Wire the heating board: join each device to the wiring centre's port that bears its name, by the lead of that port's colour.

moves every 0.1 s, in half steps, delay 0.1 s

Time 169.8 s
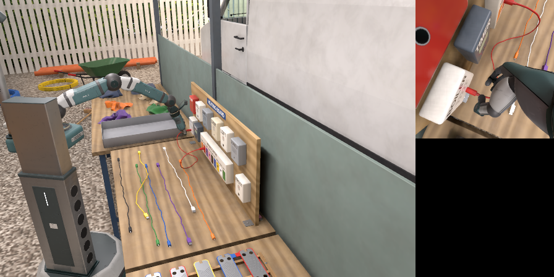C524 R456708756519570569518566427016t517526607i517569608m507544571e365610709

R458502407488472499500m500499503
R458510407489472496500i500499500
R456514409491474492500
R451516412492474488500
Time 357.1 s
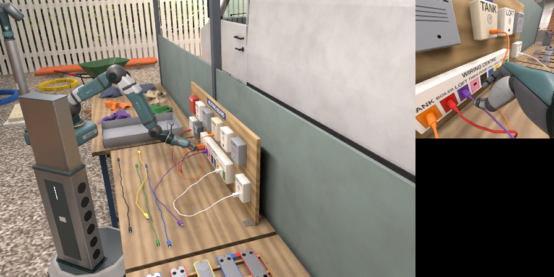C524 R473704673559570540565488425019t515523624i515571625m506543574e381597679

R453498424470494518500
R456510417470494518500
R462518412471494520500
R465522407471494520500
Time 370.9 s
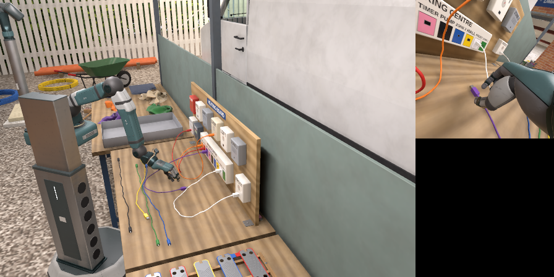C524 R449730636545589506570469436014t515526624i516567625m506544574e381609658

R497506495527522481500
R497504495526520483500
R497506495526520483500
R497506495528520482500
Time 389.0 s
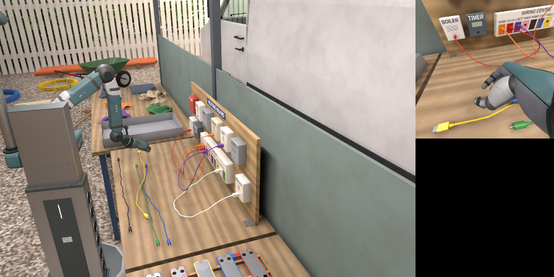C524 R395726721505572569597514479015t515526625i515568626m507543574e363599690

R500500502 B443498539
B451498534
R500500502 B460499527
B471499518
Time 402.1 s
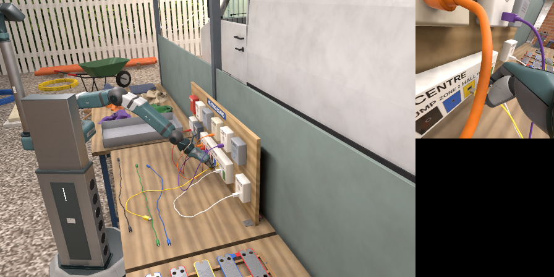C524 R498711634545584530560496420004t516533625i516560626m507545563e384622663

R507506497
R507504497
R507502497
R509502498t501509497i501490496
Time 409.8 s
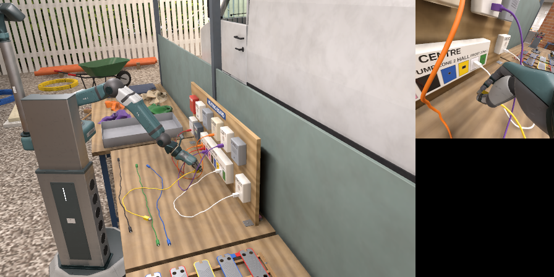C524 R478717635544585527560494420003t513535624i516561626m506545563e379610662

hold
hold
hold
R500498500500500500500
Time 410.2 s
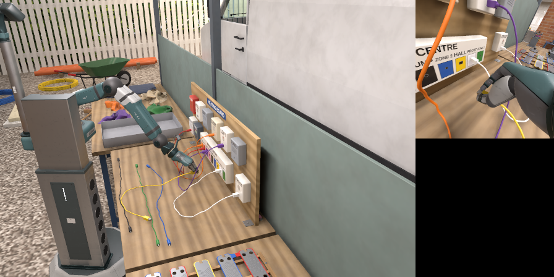C524 R476717635544586527560495420003t513535624i516561626m506545563e379609662

hold
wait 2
R503518505508506500500t500508498
R506540511515512497500
R513558517519514496500
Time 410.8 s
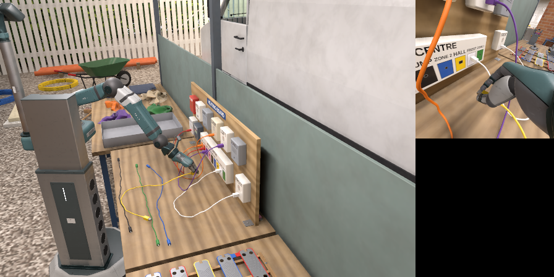C524 R477721637546584530557499418003t513535624i516561626m506545563e380612662

R518564520519514496500
R513562517519514496500
R504556511519516496500
R495546505521518496500
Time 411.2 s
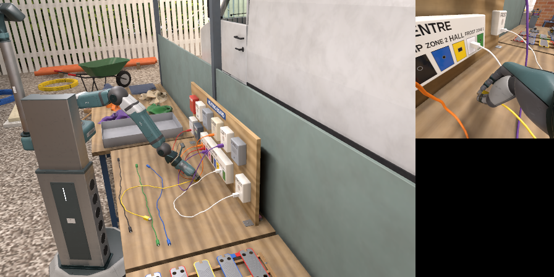C524 R480732640551578536549508413003t512535624i516561626m506545563e384621663

R494536501521518498500
R500526500517516497500
R509520498513512499500
Rt502509497
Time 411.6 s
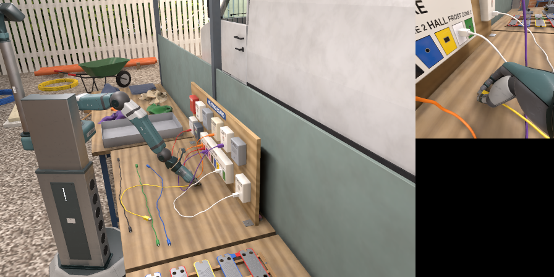C524 R480739641557572539538519410003t512535624i516560626m506545563e385628663

R502504498t502510497i501492498
Rt502513495i501491497
Rt502515495i502489497
Rt502512496i502491497
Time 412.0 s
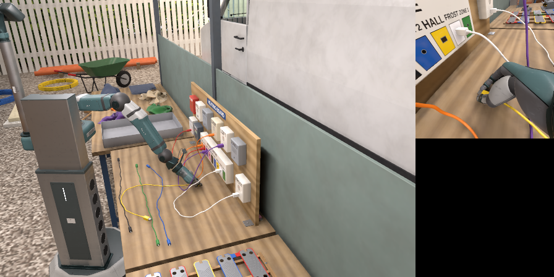C524 R480740641557571540537521409003t513535624i516559625m506545563e385629663

Rt500504499i500497499
Rt500498500i499501500
Rt500496500i499504500
Rt500495500i499505500
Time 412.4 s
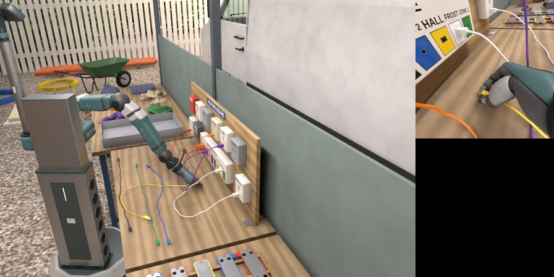C524 R480740640557572540537521409006t512532624i516560625m506545563e385630663

Rt502492500i500510500m500498503
Ri499510500m500499504
Rt502496500i499510500m500499507
Ri499508500m500500504
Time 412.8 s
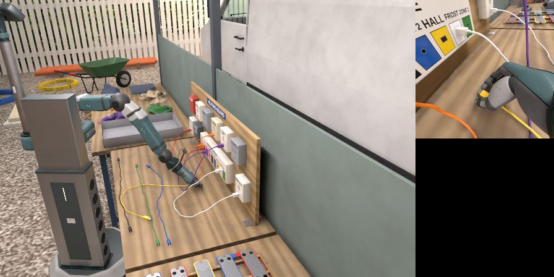C524 R480740641557572540537521409015t514525624i516566625m507544566e385629663

hold
Ri499506501m500500502
hold
R500500500m500500502
Rm500500502
R500500500i499504501m500500502
R500498500i499503501m500500502
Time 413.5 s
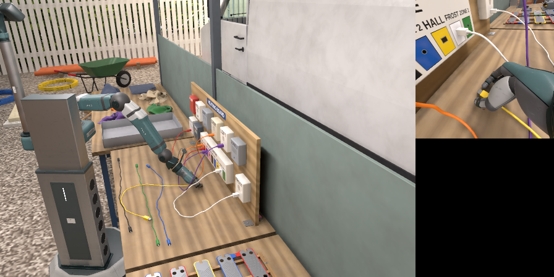C524 R480740641557572540537521409017t515525624i515570625m507544571e385629663

R500492500i499502501m500500502
R493480503
R487464505i500497500
R472448508i501496500
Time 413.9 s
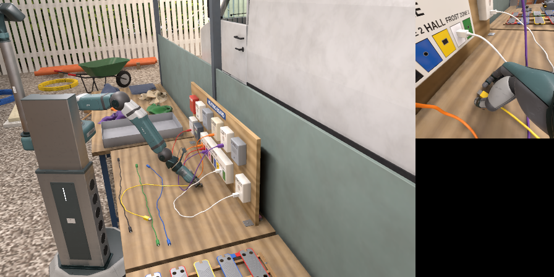C524 R479737641557572540537521409018t515525624i514573626m507544574e384624663

R463444511i501496499
R474462509
R491486504500500500500
R500500502
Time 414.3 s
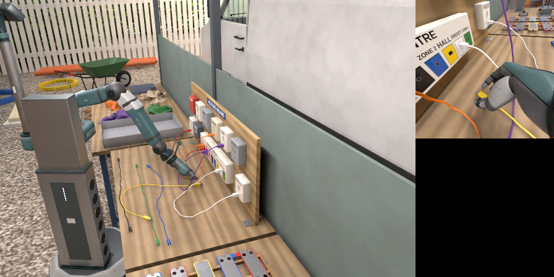C524 R474727642558572540537521409016t515525624i516569625m507544574e382615663

hold
hold
R484512501496502489500t501499500i500501500
R465524501493502476500t501504500i500497500
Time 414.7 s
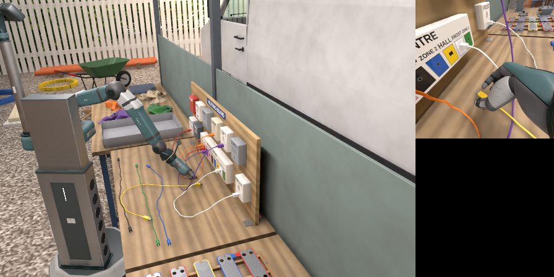C524 R474728642558572540537521409016t515525624i516569625m507544574e382615663

R455528499490502471500t500501500i499499500
R456522497490502471500t500505499i500495499m500500499
R466518497490502471500t500499500i500501500m499500500
R480516498491502476500t501505499i501495499m500500499
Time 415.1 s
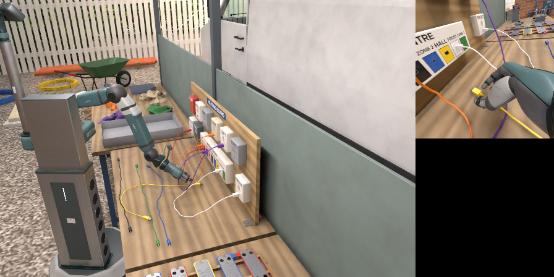C524 R466732642570562534538508408013t515527624i515567625m507544574e383619662

R492510500495502485500t501511498i501490498m500500497
Rt501515496i502486496
Rt499495501i499504501m500500502
R500500500500500500500m500500502
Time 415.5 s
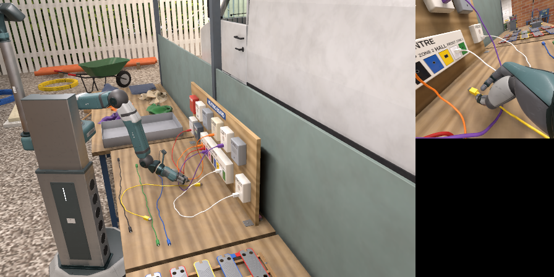C524 R464734641578555531538500407000t516536622i517558623m506544571e384625661

Rt499488503
Rm500500501
hold
hold
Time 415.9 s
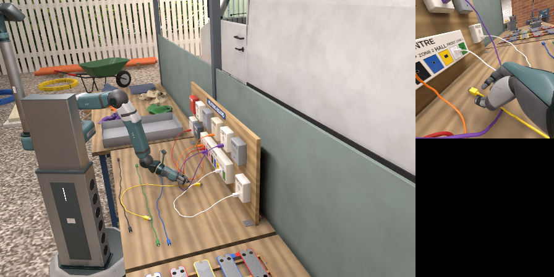C524 R464734641578555531537499407014t515526624i515567625m507544574e384625661

R521502498
R540506494
R544512495500498500500
R538516496
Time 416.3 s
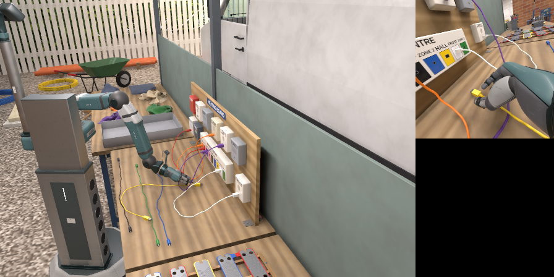C524 R469735641578554532538500408014t515526624i515567625m507543574e384627661

R528518496
R521520496502500500500
R515524497
R509522498
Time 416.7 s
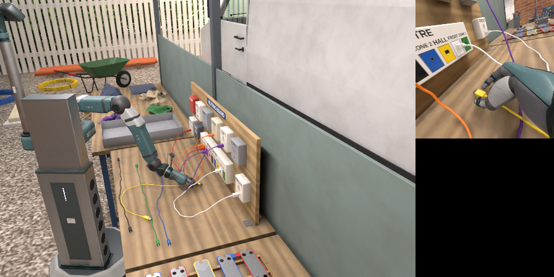C524 R475739640577554533539500408014t515526624i515567625m507543574e386634662

R502514498
hold
hold
Rt499505500i500496500
hold
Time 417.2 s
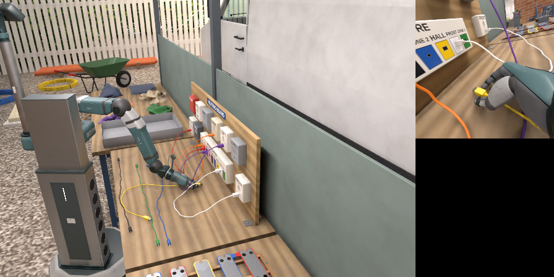C524 R476741640577554533539500408014t516526624i515567625m507543574e386636662

Rt499505500
Rt499505500i500496500
Rt499505500i500496500
Rt499505500i500496500
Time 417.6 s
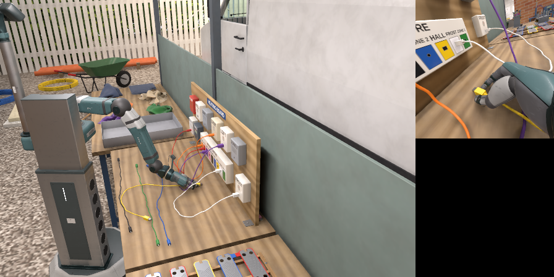C524 R476741640577554533539500408008t516531625i515563625m507543574e386636662

Rt499501499i500499499
Rt500509497i501490497m500500499
Rt501518493i503482493m500500497
Rt502523491i504478491
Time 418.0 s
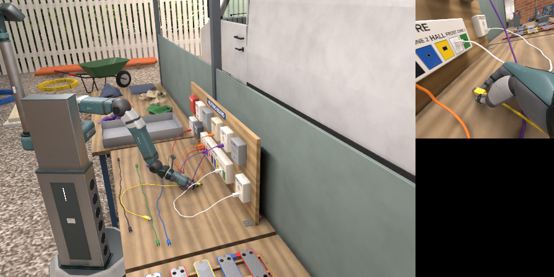C524 R476741640577554533539500408005t516532624i515562625m507544574e386636661

R500496500t501519493i503482493m500500497
R500488500t500511496i502488496m500500497
R496476499t500508498i501491497m500500497
R488462497m500500497
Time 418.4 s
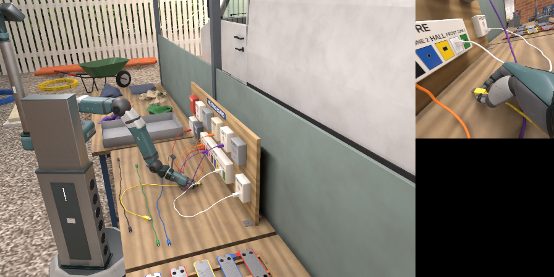C524 R476740640577554533539501408002t516535624i516560625m507544571e386635661

R480454496498502500500m500500497
R477454495m500500497
R482468496
R492484500t501510497m500500497
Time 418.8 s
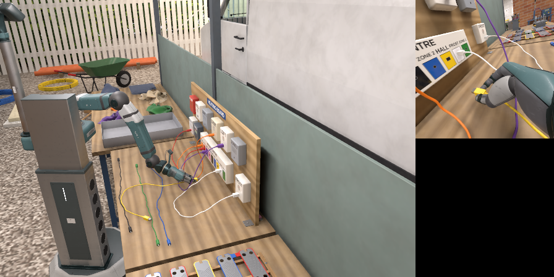C524 R472732639578555531538500407004t515534624i516560625m507544567e384626661

R500496502
hold
Rm500501498
hold
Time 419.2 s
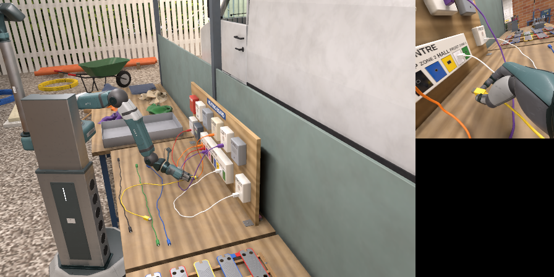C524 R471730639578555531538500407003t515534624i516560625m507544564e384624661

R512482501
R530456502499498496500
R553440499
R570440490501498496500
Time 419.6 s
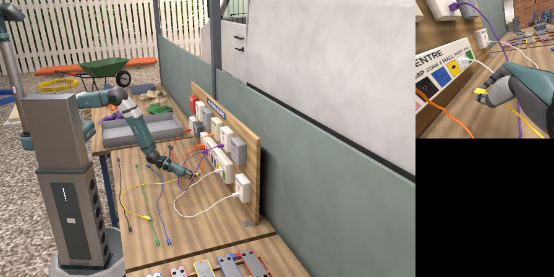C524 R477722639578553532539498408004t515534624i516560625m507545563e383620662

R571448476502500500500
R559460463503502503500t502511497i502490497
R546472465503504505500t502513496i502488496
R542484474503502505500t503515495i503485495
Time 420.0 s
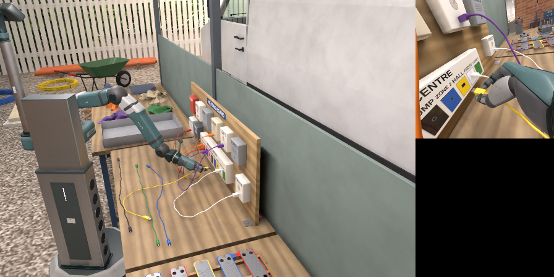C524 R490714633578554532538501407004t516534624i516561625m507545563e383621662

R532492486501500504500t502512496i502487496
Rt502509497i501491497
hold
hold
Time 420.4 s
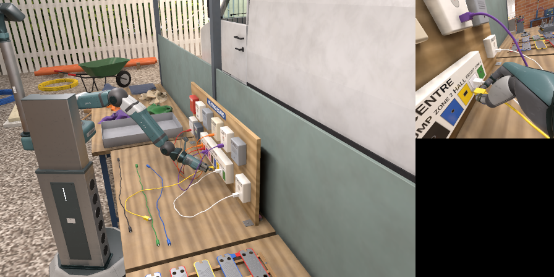C524 R494713632577555532537502407004t516534624i516561625m507545563e384623661

hold
R500500500
R504498511498498500500
R508496520494494501500
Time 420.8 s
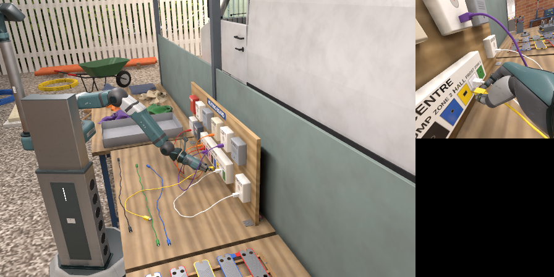C524 R494713632577555532538502407004t516534624i516561625m507545563e384623661

R510496521494494501500
R511498515496496501500
R509502506
R508504502
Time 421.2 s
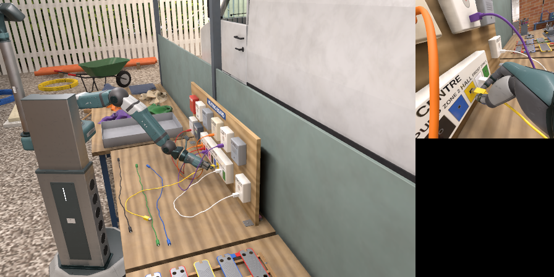C524 R496712635575557533541499409004t516534624i516561625m507545563e384623663

R506504499
R506504499
R506502501
R507500504t501510497i502489497
